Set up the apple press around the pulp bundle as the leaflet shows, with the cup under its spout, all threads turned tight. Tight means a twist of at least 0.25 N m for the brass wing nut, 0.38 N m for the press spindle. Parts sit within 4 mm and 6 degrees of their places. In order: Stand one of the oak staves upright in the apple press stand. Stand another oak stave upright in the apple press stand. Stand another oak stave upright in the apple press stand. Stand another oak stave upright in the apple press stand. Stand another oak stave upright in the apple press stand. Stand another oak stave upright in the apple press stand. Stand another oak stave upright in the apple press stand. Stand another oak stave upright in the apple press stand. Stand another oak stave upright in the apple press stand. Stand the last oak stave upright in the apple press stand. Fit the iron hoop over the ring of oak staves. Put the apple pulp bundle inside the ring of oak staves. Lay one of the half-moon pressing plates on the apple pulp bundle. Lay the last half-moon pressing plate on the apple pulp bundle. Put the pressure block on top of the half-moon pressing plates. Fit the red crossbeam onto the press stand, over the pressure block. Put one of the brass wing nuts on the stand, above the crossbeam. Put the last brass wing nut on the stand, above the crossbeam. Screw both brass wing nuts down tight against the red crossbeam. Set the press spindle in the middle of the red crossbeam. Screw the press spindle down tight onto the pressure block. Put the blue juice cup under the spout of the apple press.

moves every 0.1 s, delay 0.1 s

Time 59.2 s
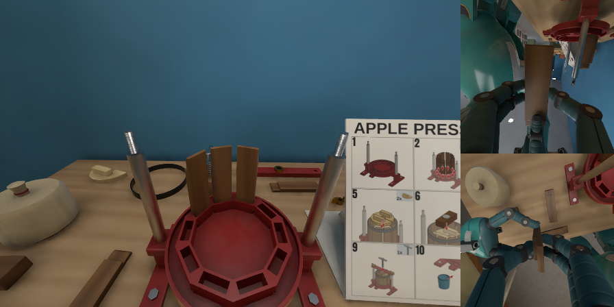C528 R424515278496600500596504474007t500488645i512513646m488513647e501454267 L420527278596505473527501596031t500524645i512475646m488476646e362492227 E500528

B495478521
B494475524
R501499499 B493473526
B493470529
B492467532
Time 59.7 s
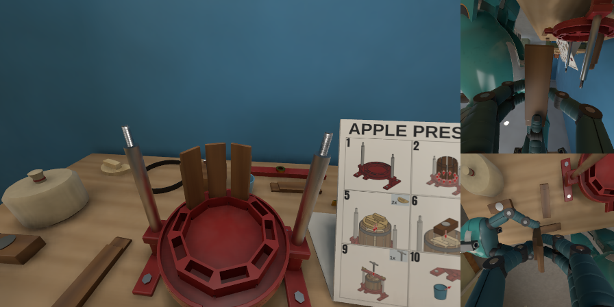C528 R424515278496600500596504474007t500488645i512513646m488513647e501454267 L420527278596505473527501596031t500524645i512475646m488476646e362492227 E500528

B492465533
B492464534
B492463536
B492462537
L500500500 B491462537
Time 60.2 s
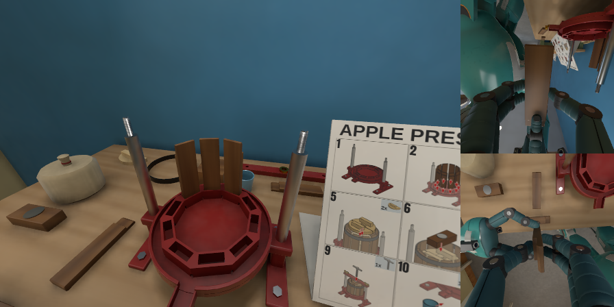C528 R424515278496600500596504474007t500488645i512513646m488513647e501454267 L420527278596505473527501596031t500524645i512475646m488476646e362492227 E500528

B491463536
B492463535
B492464534
B492466532
B493468531
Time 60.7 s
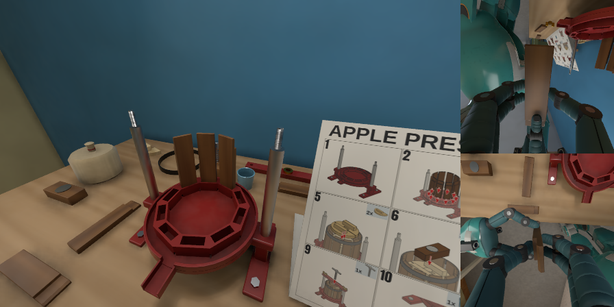C528 R424515278495600500596504474007t500488645i512513646m488513647e501454267 L420527278596505473527501596031t500524645i512475646m488476646e362491227 E500528

B494471528
B494474525
B494477522
B495481519
B496484516
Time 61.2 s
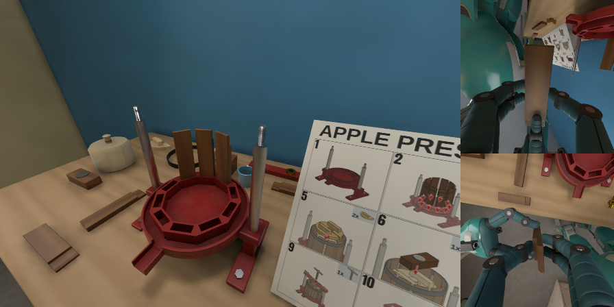C528 R424515278495600500596504474007t500488645i512513646m488513647e501454267 L420527278596505473527501596031t500524645i512475646m488476646e362491227 E500528

B497488512
B498492508
B499496504
hold
hold
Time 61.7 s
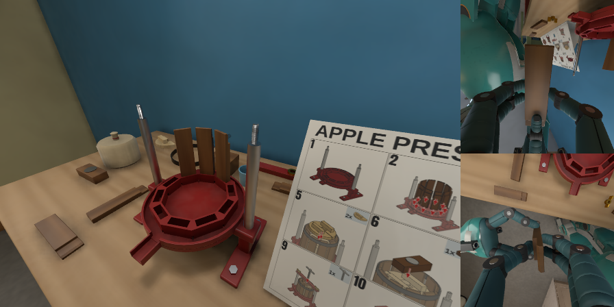C528 R424515278495600500596505474007t500488645i512513646m488513647e501454267 L420527278596505473527501596031t500524645i512475646m488476646e362491227 E500528

hold
hold
Rt500530482i500475487 Lt500470486i500524491m500525490
R500500500 Lt500485495i500512497m500513497
R502500501500502500500 L498500500500499500500t500501500i500500501m500500501
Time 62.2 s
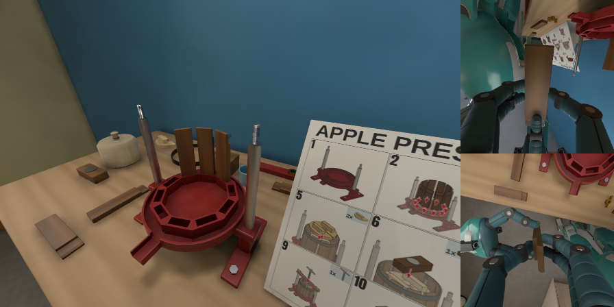C528 R424515278495600500596504474007t500488645i512513646m488513647e501454267 L420527278596505473527501596031t500524645i512475646m488476646e362491227 E500528

R510502507499511500500 L491500502t500502500i500498500m500498500
R521504515499523500500 L484500505500500501500t500502500i500497500m500497500
R533507523499534500500 L478503510502501505500t500503500i500496500m500496500
R539508527498542500500 L475508516505501511500t500509500i500491500m500491500
R542508528497545500500 L478521524510502523500
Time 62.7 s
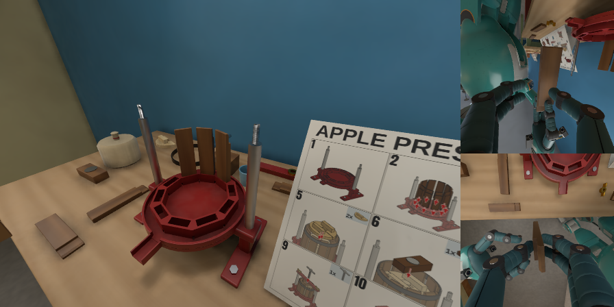C528 R433517284495600500583504445007t500488645i512513646m488513647e510453274 L414527281596508474526501597038t500527645i512472647m488473647e362491229 E500528

R541508527497545500500 L483533531515502534500t500506500
R541508527497545500500 L486534533518503539500
R540508527497546500500 L488531530518505540500
R540508527497546499500 L489532529516505541500
R540508527498545499500 L489534531516505541500
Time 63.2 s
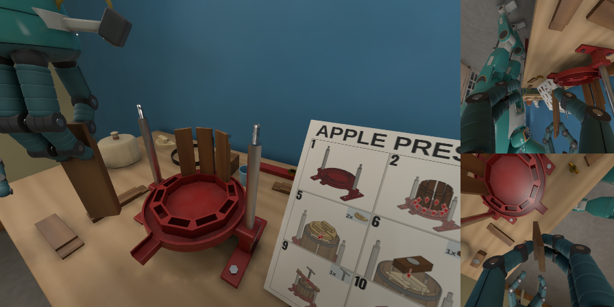C528 R455521299495600499512500401007t500488645i512513646m488513647e531452285 L404544296571567479534493594053t500536645i512465647m488465647e364484237 E500528

R541508527498545500500 L488536532515507541500
R541508527497545500500 L489535531513507540500
R540508528497545500500 L493527525510505531500
R540508528497546500500 L495518516507504520500
R541508528497546499500 L497509507504502510500
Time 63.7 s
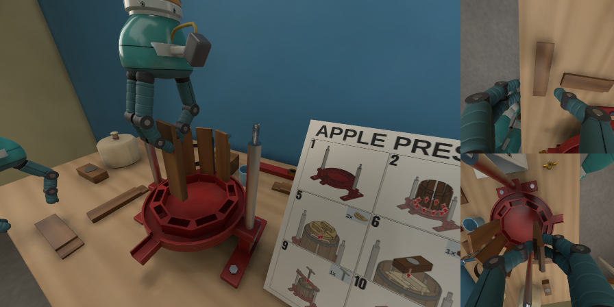C528 R478526313495600499432495427007t500488645i512513646m488513647e550451289 L396563313508600496548500588054t500536645i512465647m488465647e368484248 E500528

R540507527498543499500
R531506520498533500500 L500500499500500501500
R520504513499521500500
R509502506500511499500
R502500502
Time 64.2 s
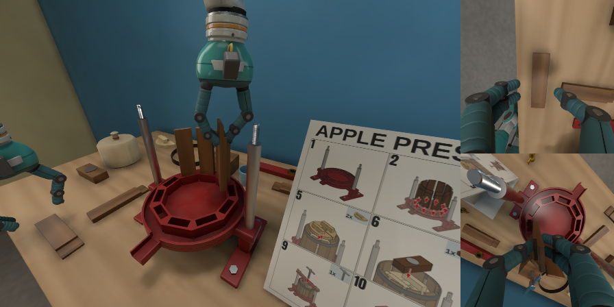C528 R496530326494600498401494486007t500488645i512513646m488513647e562452289 L395565315499600499550501587054t500536645i512465647m488465647e370485249 E500528

R499499500500500500500
hold
R500500500
hold
R501500499 L501505500
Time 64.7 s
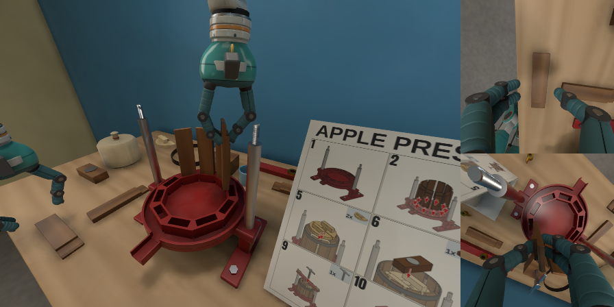C528 R497530326495600498401495490007t500488645i512513646m488513647e562452289 L395565315499600499550501587054t500536645i512465647m488465647e370485249 E500528

R503501499 L504512500
R505502499500501500500m500474486 L506519500
R506502498 L506525501
R506501498 L505525501
R506501498500501500500 L503523500
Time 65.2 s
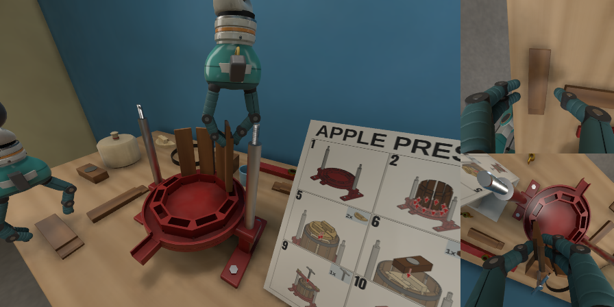C528 R499530325495600499401495490007t500488645i512513646m488513647e564452289 L398574315499600499550502587054t500536645i512465647m488465647e372489251 E500528

R504503498 L501517500
R502506499 L500512499
R501507500 L501507500
R500507500
R500505500
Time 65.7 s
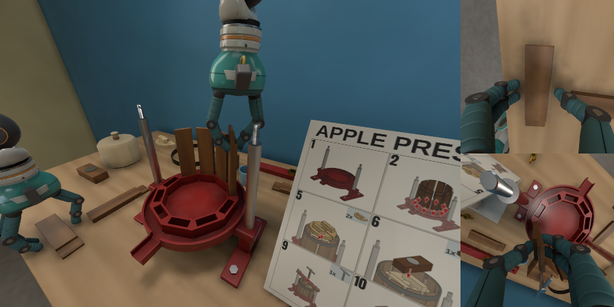C528 R501533325495600499401495491007t500488645i512513646m488513647e565452289 L398581315499600499550501587054t500536645i512465647m488465647e374494252 E500528

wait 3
Li500501500
Lm500501500
R499500501
hold
hold
R500499500
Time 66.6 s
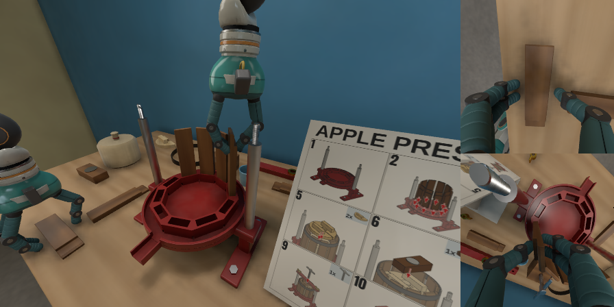C528 R500534325495600498401495491007t500488645i512513646m488513647e565453289 L398581315498600499550502587054t500536645i512465647m488465647e374494252 E500528

hold
R500500500 Lt500496500i500505500m500505500
R500503500t500529483 Lt500488500i500512500m500512500
R500506500 Li500512500m500512500
R499508500 Lt500489500i500511500m500512500
R499509500500500499500 Lt500489497i500509498m500509498
R499508500 Lt500477491i500517494m500517494
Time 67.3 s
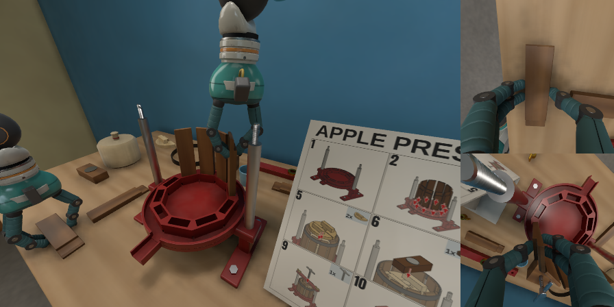C528 R500537325495600499401495491007t500488645i512513646m488513647e565454290 L398581315499600499550501587034t500526646i512475647m488474647e374494252 E500528

R499505500 Lt500469484i500524490m500524490
R500502500
Lt500469485i500526490m500526490
Li500527490
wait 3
R500501500
hold
hold
Rt500516493i500487494m500486494 L500493500
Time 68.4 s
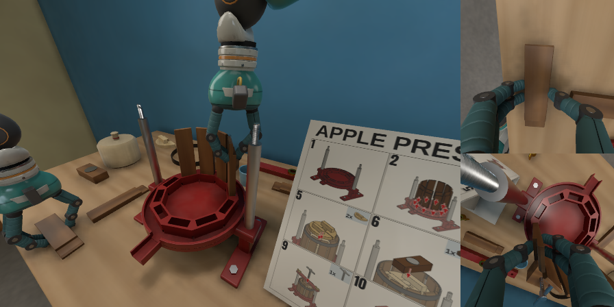C528 R500539325496600499400495491007t500488645i512513646m488513647e564456290 L398581315499600499550501587031t500524644i512475646m488475646e374494252 E500528

R500500500t500499500i500499500m500499500 L502485499500500498500
R501493500t500498500i500501500m500501500 L510477495498503490500
R501484499t500498500i500502500m500502500 L521472488495506481500
R499474499500498500500t500498500i500504500m500504500 L534469480494509473500
R496470496500494500500t500493500i500508500m500508500 L543468475494511467500
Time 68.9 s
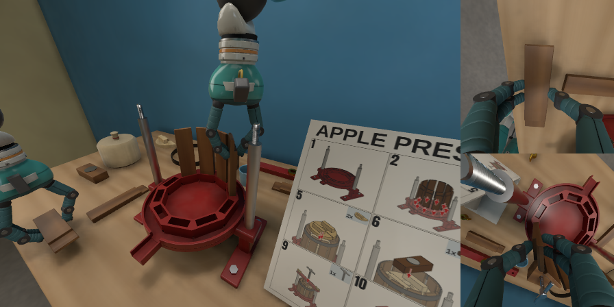C528 R500535324496600498400496491012t500485646i512515647m488515647e565454289 L403572312513599495553497585031t500524644i512475646m488475646e371490249 E500528

R489472489501480499500t500484500i500515500m500515500 L542471476495511463500
R481476483503465498500t500484500i500514500m500514500 L538475479496510462500
R476478479503458497500 L538476479498510461500
R475479476502457496500 L540474478499509461500
R474482474502457496500 L542474477500507461500
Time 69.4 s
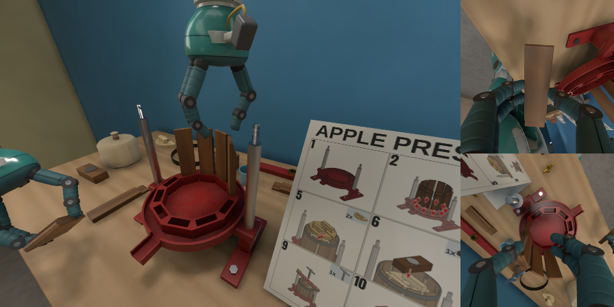C528 R493521318498600500415499447044t500469646i512530647m488530647e561446288 L427556299569569480557464574031t500524644i512475646m488475646e368495242 E500528

R474485473501457497500 L542475477500505462500
R474488474501457496500 L544474476501504461500
R476491474501457496500 L543474476502502463500
R476494473500457496500 L533481482501500472500
R476495472499457495500 L521487488500500481500
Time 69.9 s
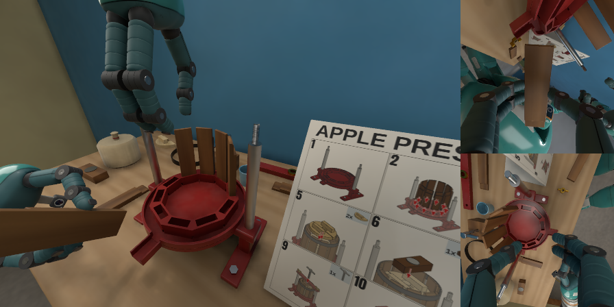C528 R479513304504600504481505402047t500467646i512532647m488532647e549442287 L451540286596508473525432569031t500523644i512475646m488475646e375514234 E500528

R476497471499458495500 L510494494500500490500
R476499471499458495500
R476500470499458494500
R476501470498458494500
R477503469497458494500
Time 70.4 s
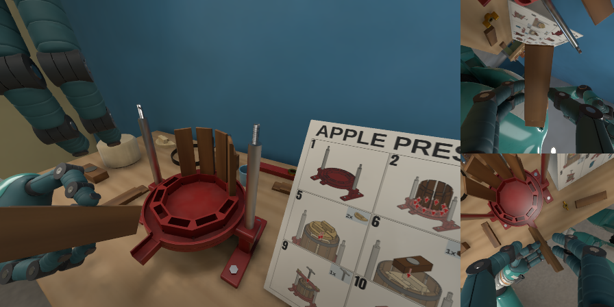C528 R466511288509599508559501419047t500467646i512532647m488532647e535443284 L457537283596490473512428568031t500523644i512475646m488475646e378520232 E500528

R478505469497460494500
R483505475498468495500
R489504484499479497500
R495502492499490499500
hold
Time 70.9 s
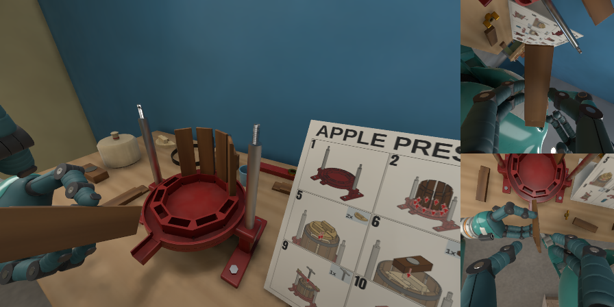C528 R456513274513599511595491471047t500467646i512532647m488532647e521445279 L457537283596490473512428568031t500523644i512475646m488475646e378520232 E500528

hold
R501505501t500505500i500495500m500495500
R501511502499500499500i500494500m500494500
R502516502t500505500m500494500
R502519503499499499500t500506500i500494500m500494500
